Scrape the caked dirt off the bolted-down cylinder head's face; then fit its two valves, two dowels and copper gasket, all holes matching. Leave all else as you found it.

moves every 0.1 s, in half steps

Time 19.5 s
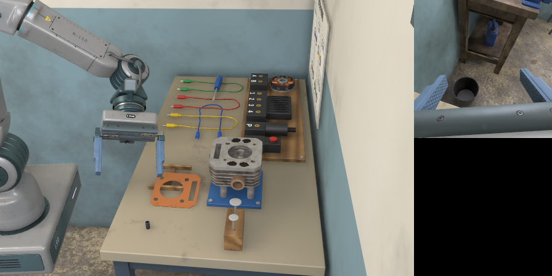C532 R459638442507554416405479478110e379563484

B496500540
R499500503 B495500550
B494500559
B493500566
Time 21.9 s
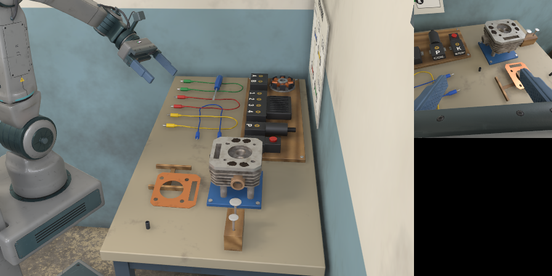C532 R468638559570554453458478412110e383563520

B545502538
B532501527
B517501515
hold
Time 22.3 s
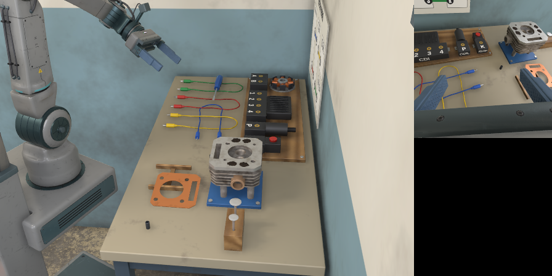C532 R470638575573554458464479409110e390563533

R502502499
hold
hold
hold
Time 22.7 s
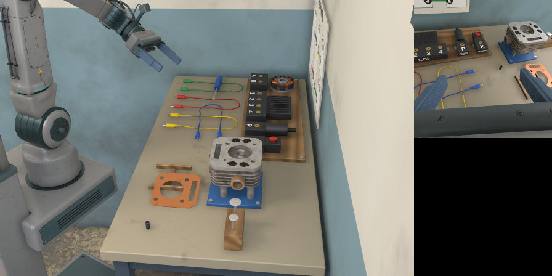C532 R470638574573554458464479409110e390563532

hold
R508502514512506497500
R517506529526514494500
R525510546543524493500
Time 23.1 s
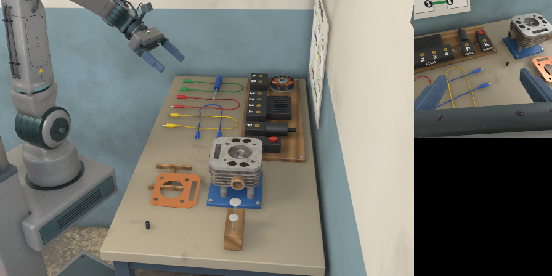C532 R472639578572557460457492410110e391563534

R530510554557532494490
R531510556568540497500
R528512555572544499485
R526512552572546504500
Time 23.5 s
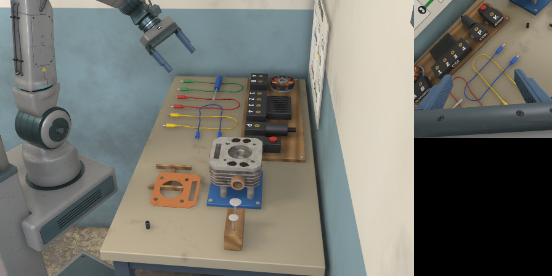C532 R478641591562574473432532434093e395564540

R522510549572546508494
R520508546569550510500
R520508546566554514494
R520510546563556516500
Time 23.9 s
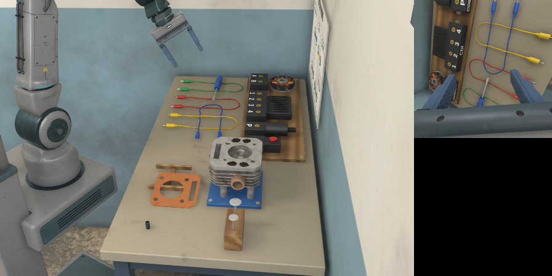C532 R482643601547588493412546487081e398564542

R521508543560558518494
R519508544555562518500
R520508546551566519493
R521508543546570519500
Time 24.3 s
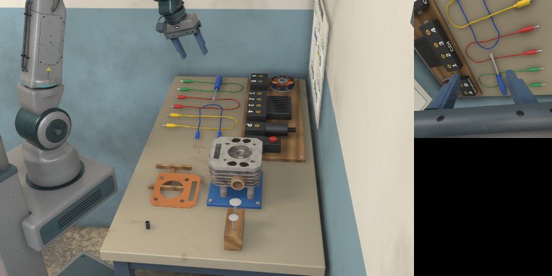C532 R487645611535593510415527545068e404566546

R522508541542572519494
R523508542536572518500
R525510541533574516494
R522510541528576516500
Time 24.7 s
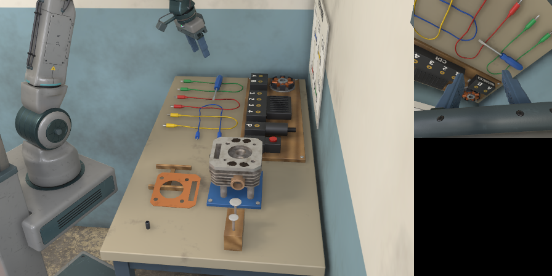C532 R492647620530594517451499587056e409569553

R522510541525578515493
R524512540525578515500
R524514540523578514493
R522514541523578514500
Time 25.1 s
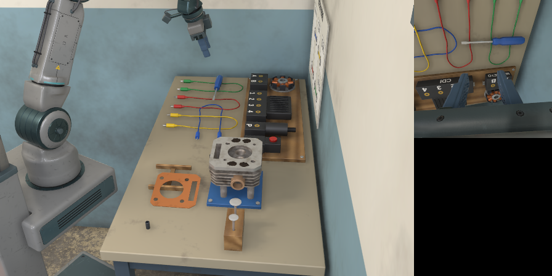C532 R497649628528594517508480598042e413574563

R520518542522578517500
R520520542524578521500
R520522542525578522500
R517526544526578524500
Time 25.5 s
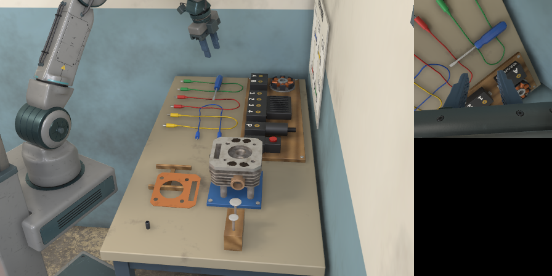C532 R500654637523596518563471572042e418581573

R515530545525576527497
R516534546527574530500
R515540545527574533500
R509552543526574536500
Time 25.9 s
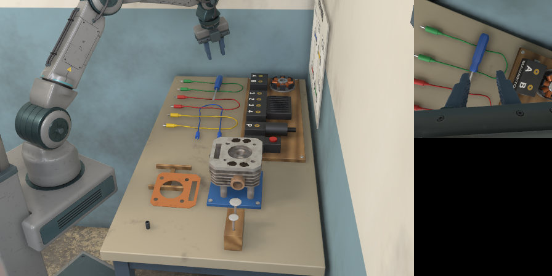C532 R503662647512596527596482521039e425589581

R505564539523570535500
R501574525516552527500
R497576511510532517500
R499564503
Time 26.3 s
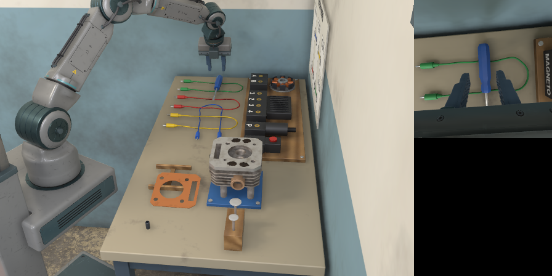C532 R503678652505594534599500487039e430597585

R500546500501504502500
R499524498
R499508498
hold
hold
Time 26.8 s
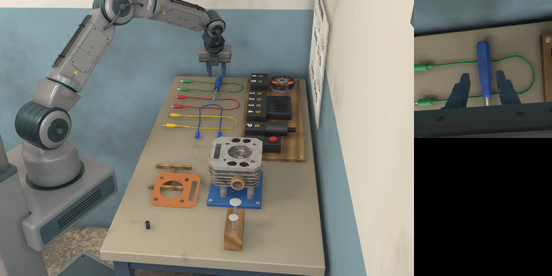C532 R503682652505594534599500486039e432598586

R504512507
R507524512
R507534508
R501534502
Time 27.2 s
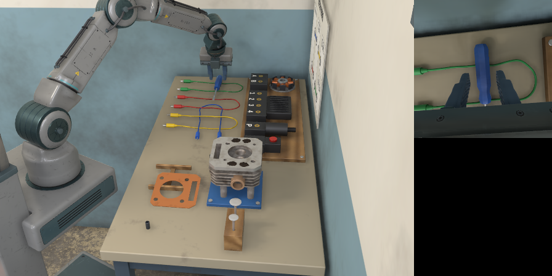C532 R505687654505594534599500486039e433601588

R500530500502502499500
R500526500500502500492
R500516500
R500508500
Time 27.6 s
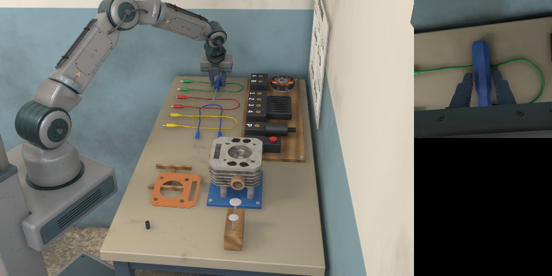C532 R505692654505594534599500485031e434603589

hold
hold
R500500500500500500469
hold
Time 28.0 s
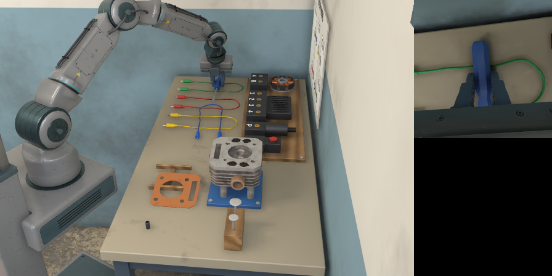C532 R505692654505594534599500485022e434604589

hold
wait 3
R500478500
R499456498
R500432496
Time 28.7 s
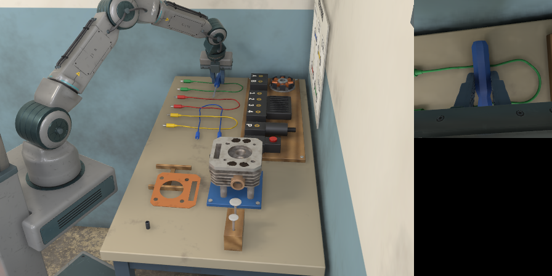C532 R505688653505594534599500485022e433602588

R499424487500498500500
R497422460500492500500
R494428427500490500500
R493440402497488499500
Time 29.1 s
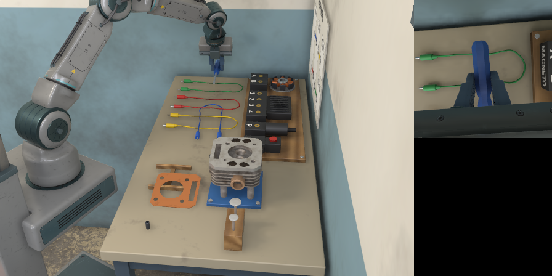C532 R504672645504594534599500490022e430592581

R491452387496484500500
R489462381497482502500
R489468376498480501500
R488472374497478499500
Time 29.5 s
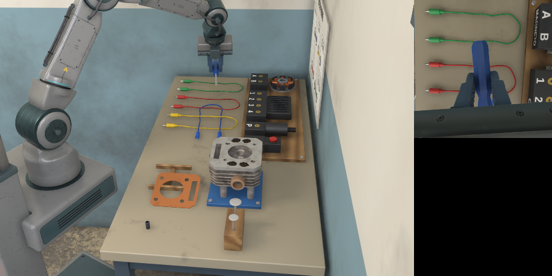C532 R502663620500595532600499503022e426581566

R488476374496478500500
R488478374497478502500
R490480373498476501500
R490482373498476501500
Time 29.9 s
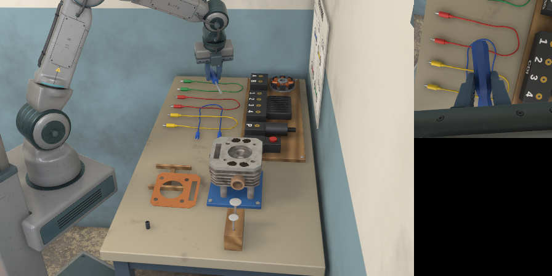C532 R500658593495595530598499519022e423574553

R488482374498476501500
R489484376498476501500
R488482374498476501500
R490482373498476501500
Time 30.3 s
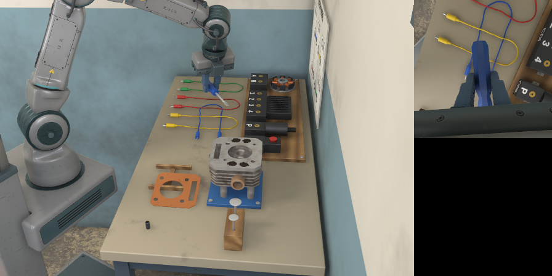C532 R498655569490595528594499535022e421571543

R490482373499476503500
R489484376501476502500
R489482376501478502500
R488480374500478500500
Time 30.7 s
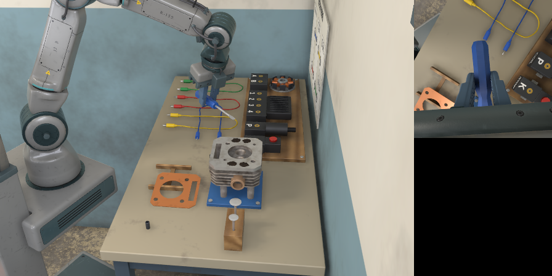C532 R496651539484595526585500552022e422570536

R488480374500480500500
R489480376501482502500
R490480378501482502500
R491478384501484502500
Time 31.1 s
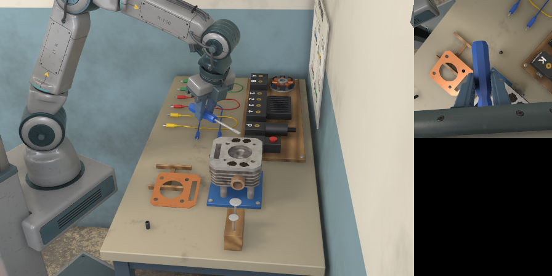C532 R494647512480595525577500564022e427571529

R490478394501488502500
R491484419498492501500
R496488446500496500500
R499492475500498500500
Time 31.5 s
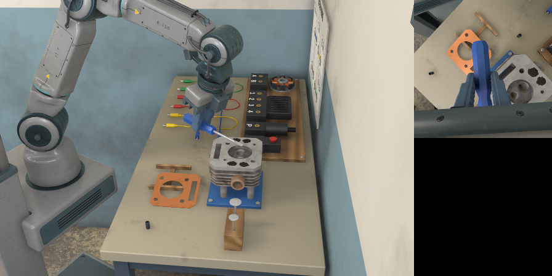C532 R493643494478595524573500569022e431574524

R499498491
hold
hold
R493498520507500508500
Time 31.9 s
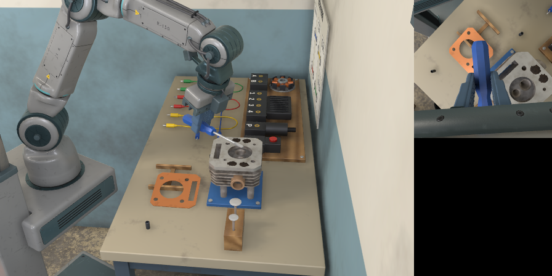C532 R493643493478595523572500569022e431574523

R485496541516500516500
R478492557527500526500
R476492561537500534500
R481504553536500532500
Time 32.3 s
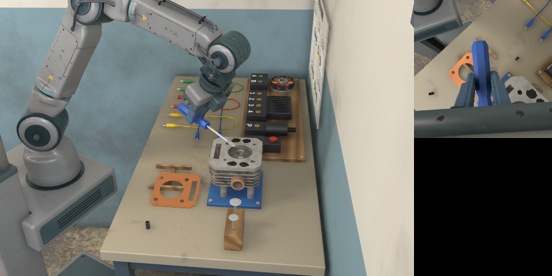C532 R488642503462584539572500569022e436576523

R486518539526500524500
R492530521515500514500
R497534507
R500524500
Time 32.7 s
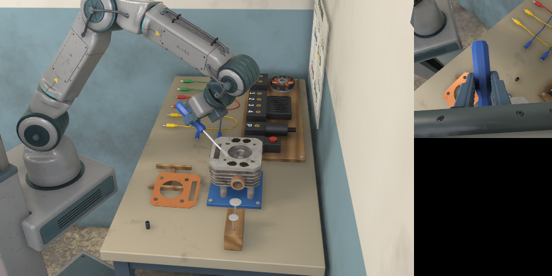C532 R487647509452572549572500569022e442580522

hold
hold
hold
R501510502
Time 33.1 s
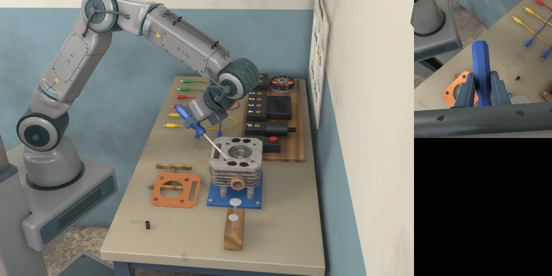C532 R487648509452573549572500569022e442580522

R503520501
R504524500
R508520498
R520512498
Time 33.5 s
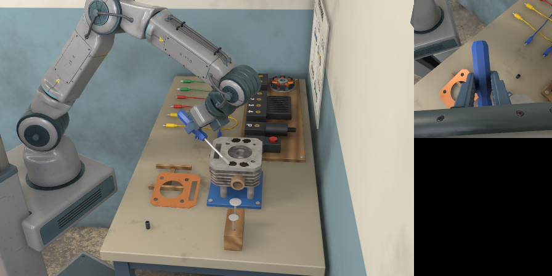C532 R488652508453573549572500569022e444582522

R534506498
R543504498
R543504498
R542504496
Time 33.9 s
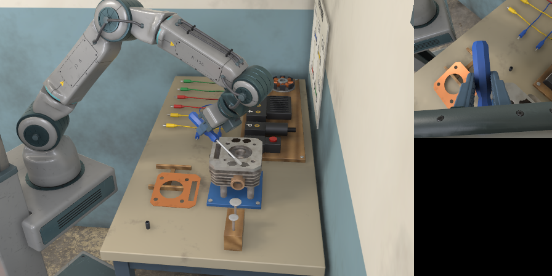C532 R496653508453574549572500569022e450587521

R536504497
R504504502
R469502507
R450500509
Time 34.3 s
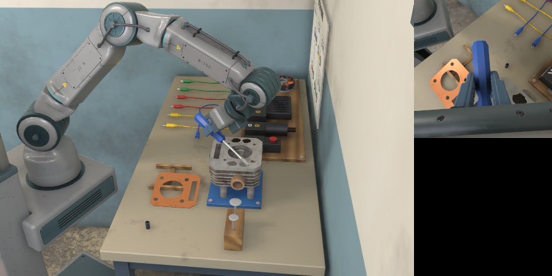C532 R497654508453573549572500569022e451588520

R450502509
R450502509501500502500
R456500508
R490500503
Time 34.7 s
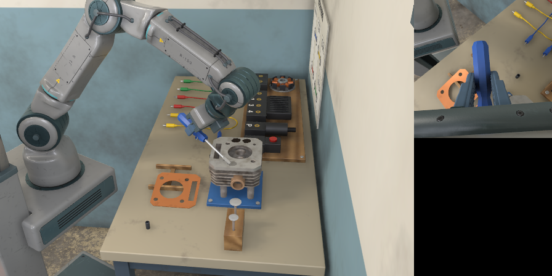C532 R486654510453573549572500569022e443581522

R528502497
R550504494
R551502495
R552502497
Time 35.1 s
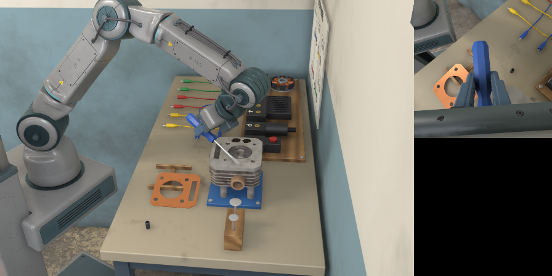C532 R494654509453573549572500569022e449586521

R545504497
R508504502
R471504506
R451500508
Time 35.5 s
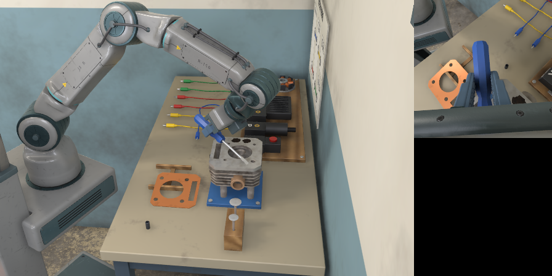C532 R497655509453573549572500569022e450587521

R450500509
R450502509
R456502508
R489502502
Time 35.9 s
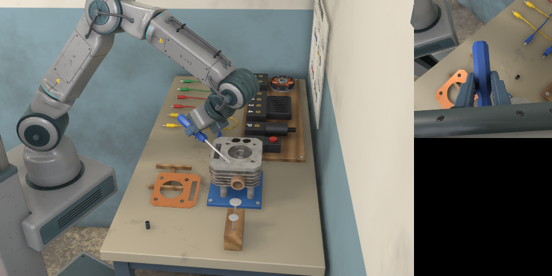C532 R486655511453573549572500569022e443581523

R527502498
R546502496
R546502496
R546504496
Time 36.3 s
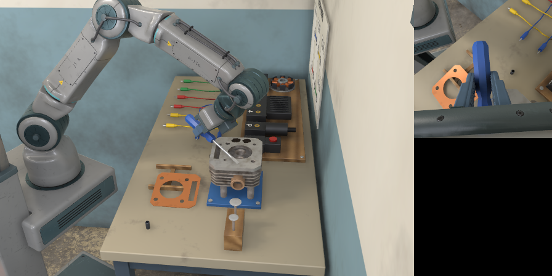C532 R493655510453573549572500569022e448585522

R546500498
R532486502
R512472509
R504472530
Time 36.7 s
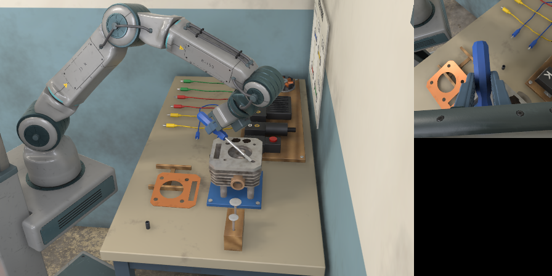C532 R500653510452572550572500569022e452589521

R506482557
R510492580
R510496592
R510502587
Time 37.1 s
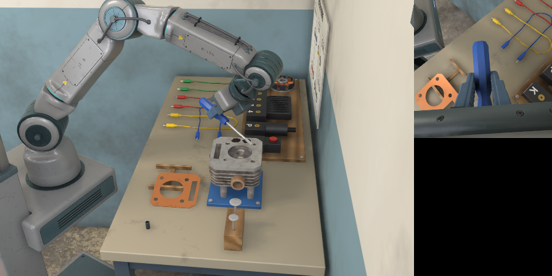C532 R501650526452573549572500569022e450586527

R508508572
R505506539
R501502513
hold
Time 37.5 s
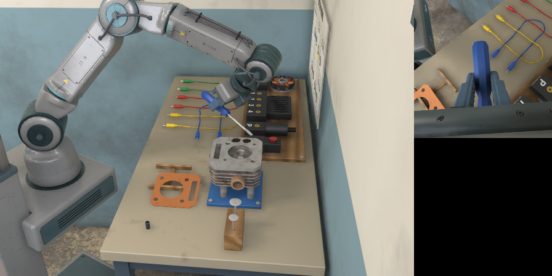C532 R502652536452573549572500569022e449586531

hold
hold
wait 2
R501498497
hold
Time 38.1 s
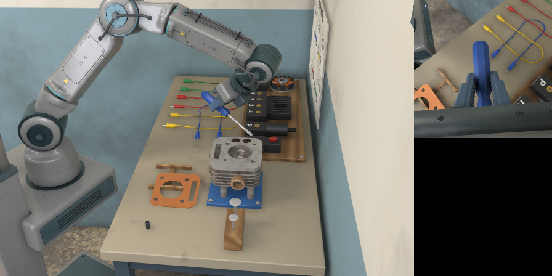C532 R502651535452573550572500569022e449586531

hold
hold
R498510501
R496520500
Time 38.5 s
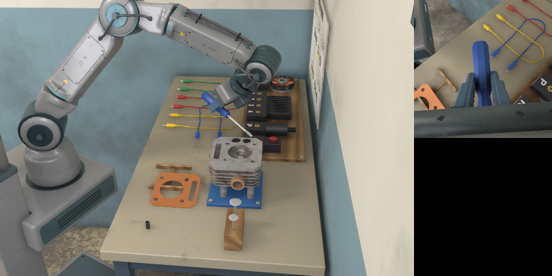C532 R502653535452573550572500569022e449586531

R494524501
R491520501
R479512503
R464506505
